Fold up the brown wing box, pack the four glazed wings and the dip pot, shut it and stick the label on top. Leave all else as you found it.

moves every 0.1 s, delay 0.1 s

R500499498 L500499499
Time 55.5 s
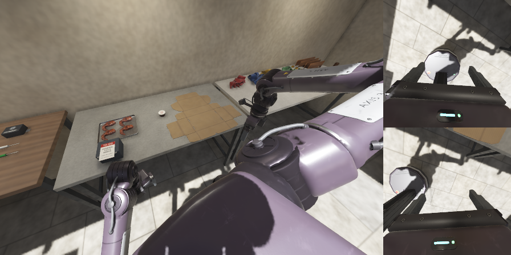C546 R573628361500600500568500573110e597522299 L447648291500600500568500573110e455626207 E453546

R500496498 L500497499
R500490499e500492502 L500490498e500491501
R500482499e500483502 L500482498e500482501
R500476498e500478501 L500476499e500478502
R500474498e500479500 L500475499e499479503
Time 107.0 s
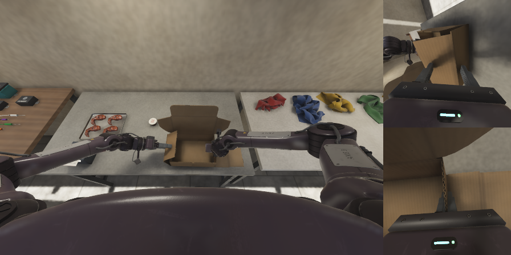C557 R532687331501592540600500497002e597581291 L468665323584553514446579529068e379578263 E500557

L511505497501494520491
L506506498501492523500
L503507498501492524488
L502507498501492524500
L501508498501492524500
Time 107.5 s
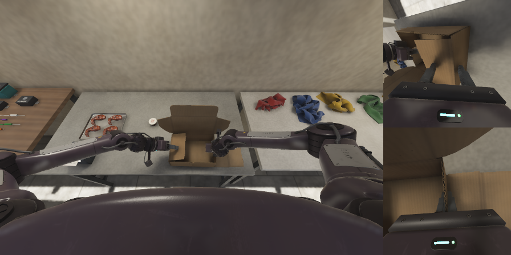C557 R532687331501592540600500497002e597582291 L474667322558578523419554522056e380578266 E500557

L500510498501492525500
L500514498501492524500
L498518499501493523500
L496522499501494521494
L492522500501495516500
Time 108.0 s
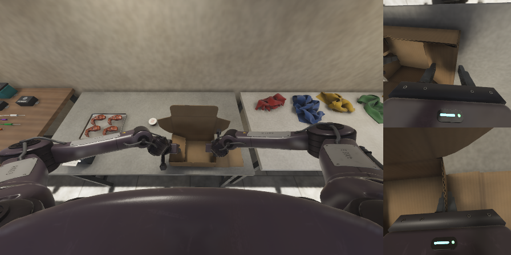C557 R532687331501592540600500497002e597582291 L474674321515594530401513509056e392585279 E500557

L488521500501496511490
L487516500500498507500
L490511500500499504461
L495506500500499502500
hold
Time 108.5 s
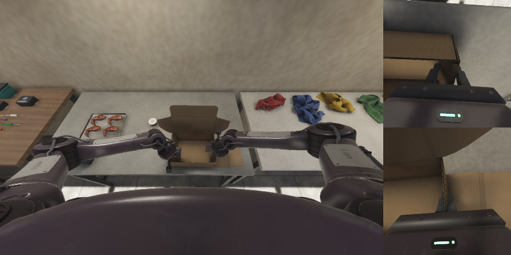C557 R531687331501592540600500497002e596582291 L470682321497595532400496503034e400591283 E500557

L491506500
L493506500
L498503500
L498500500
L498500500499500504497
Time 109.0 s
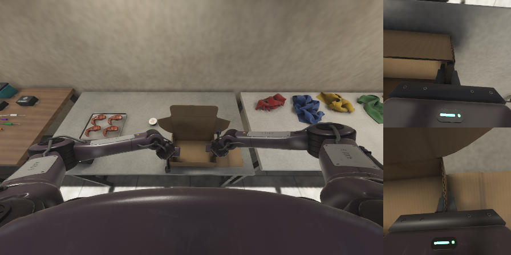C557 R532687331501592540600500497002e597582291 L469682321498595532400497503010e399590282 E500557

L498500500499500504497
L498501500499500504497
L498502500499500504497
L498502500499500503497
hold
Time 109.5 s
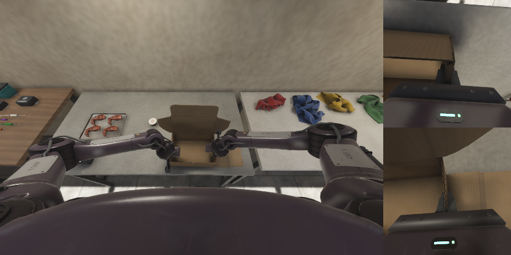C557 R531687331500592540600501497002e597581291 L469681321497595532400496503009e399590282 E500557

L498502500499499504497
hold
hold
L499504500
L499506500
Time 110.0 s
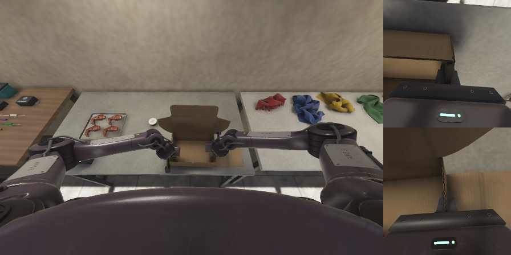C557 R532687331501592540600501497002e597581291 L469681321497595532400496503009e399590282 E500557

L499508500
L499510500
L499513500
L498516500500500504504
L498518500
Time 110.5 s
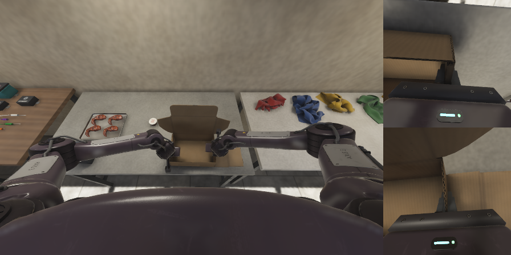C557 R532687332501592540600500497002e597582292 L469683322498595532400497503010e399590283 E500557

L498520500
L498519499
L498517499
hold
hold
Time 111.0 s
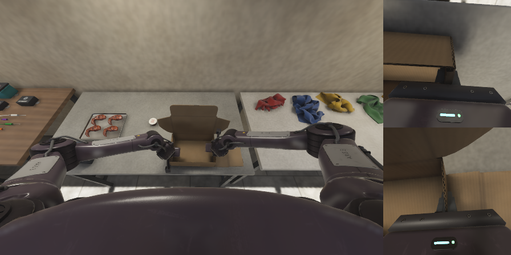C557 R532687332501592540600500497002e596582292 L469685322499595532400498503010e400590283 E500557

hold
R501505499 L499513499500500501500
R501501499501500500512 L500511499500501498500
R501500499 L500510499500502498500
hold
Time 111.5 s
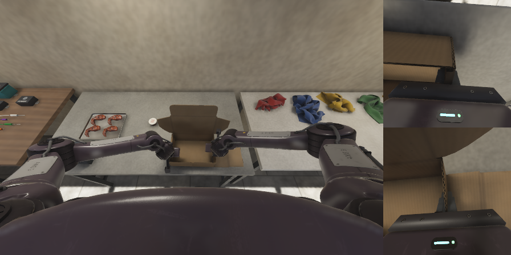C557 R531686331501592539600500497002e596582291 L469685321501595531400500503009e398590281 E500557

hold
R500500499
hold
R499498499e499497503
R499488494 Le502499503
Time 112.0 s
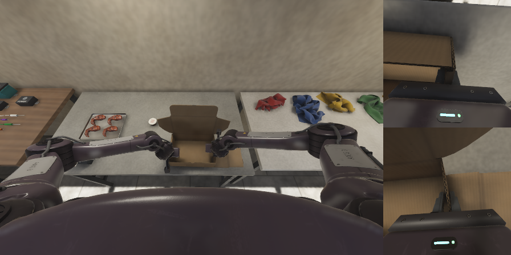C557 R532686331501592540600500497014e597581290 L469685321501595531400500504009e398589281 E500557

R499475489
R499463485
R500456481e513488495
R506457480499500500500e513486494
R513465481497501500500e515486492
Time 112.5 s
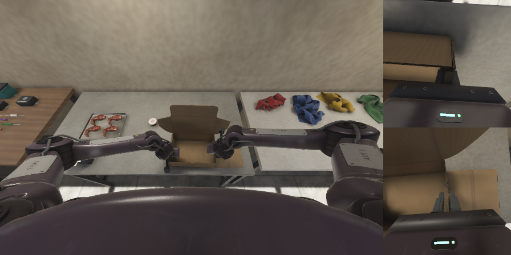C557 R532669323501591540600500498014e602577289 L469685321501595531400500504009e398589282 E500557

R525485484494501500500
R532505488492501500500
R522523490494501500500
R505532492
R486524496
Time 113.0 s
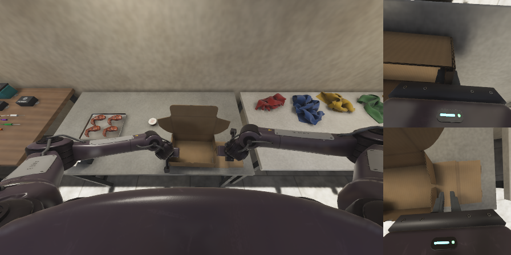C557 R543669315501595531600500496014e612571281 L469685321501595531400500504009e398589282 E500557

R474511499e478513518
R474503501
R483500501500499499505
R501498498501493499500
R519496495502485500515
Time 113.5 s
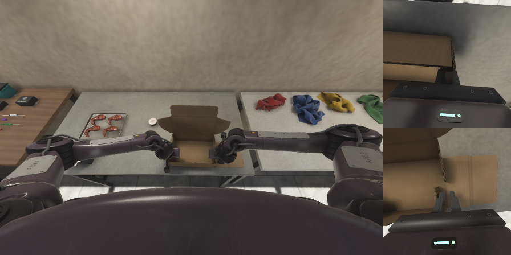C557 R533673314501595532600500498014e604578287 L469685321502595530400500504009e398589282 E500557

R533494493503476500500
R539493492503471499508
R537495493502469499500
R533498495501469499507
R530500496499469498500
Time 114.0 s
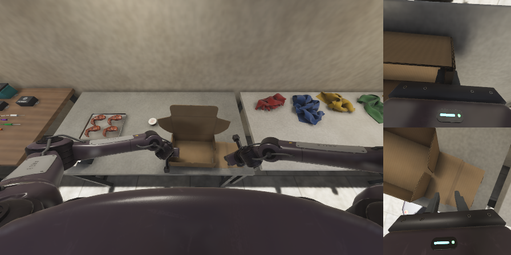C557 R552671311486594532589498545044e621565269 L469685321501595530400500505009e398589282 E500557

R528501496498468497508
R527502496498468497500
R527503495497469498508e504490492 L499509500
R528503495497469498500 L499506500
R528503495498469497507 L499503500
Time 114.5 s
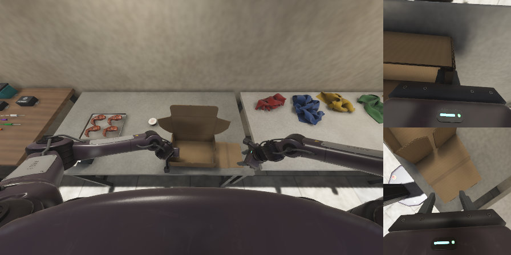C557 R568672309474595517548498588060e627557258 L469685321501595530400500505009e398589282 E500557

R527506494498471498500 L498501500501500498500
R524510495498474499500 L498500500501500496500
R514520496499482502500 L499500500501500495500
R504527497500492504500 L499500499501500494500
R500525498501498504500 L500499499501500494500
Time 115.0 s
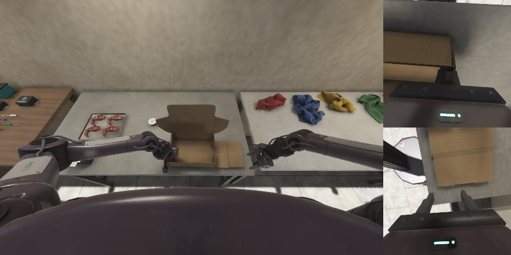C557 R580679306470595501505500600067e626557259 L468685320506595530400505504009e395587280 E500557

R498518499501500503500 L500500500501501496500
R498509499500500502500 L500500500501501497500
hold
hold
hold
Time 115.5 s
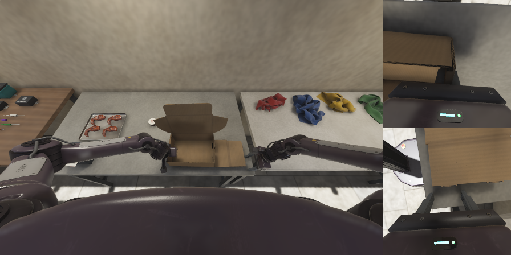C557 R579686306466594501504500600067e624561262 L468685320511595530401510505009e393586278 E500557

hold
hold
R498500501
hold
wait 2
R493499500
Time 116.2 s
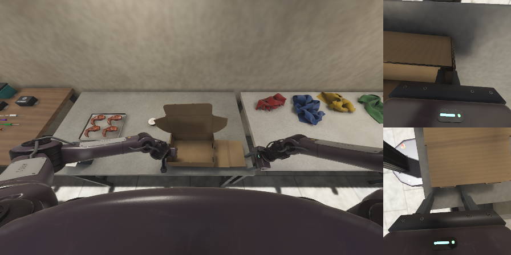C557 R579686306466594501504500600067e624561263 L468685320511595530401510505009e393586278 E500557

R487499500e497499508
R481497500
R480494501501499500500
R484489500503496500500 L500501499501500501500
R486483500506490502500 L502502499502500502500
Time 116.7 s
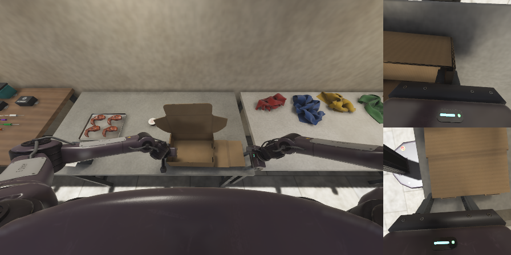C557 R572684307466594502504499600068e623561265 L467685320510595530401509505009e393586278 E500557

R486483500511481503500 L505505499502500503500
R486488501515475504500 L505507499502500503500
R486493502517473504500 L504508499502500502500
R486496504517473505500 L503509499502499500500
R485498504518474506500 L503509499502499500500
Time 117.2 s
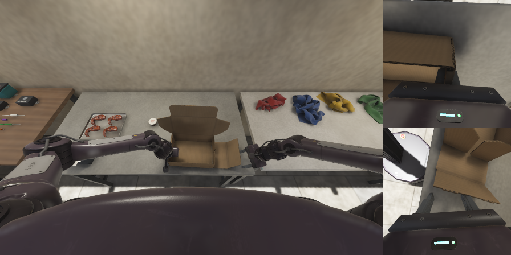C557 R566677309458590511468474591068e626559261 L468685321502595530400500506009e397588282 E500557

R485499504519474506500
R484498504519474506500
R484497506520476505500
R484497507521476505500
R483496507522476506500
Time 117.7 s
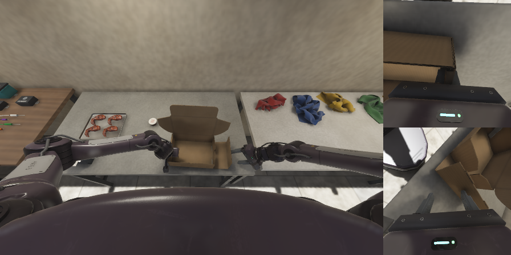C557 R559676313442579519438442553067e625560261 L468685321502595530400500506009e398588282 E500557

R482494508522477506500
R479493507522478506500
R477491508523480507500
R474488508522481507500
R472486506518485508500e495511506
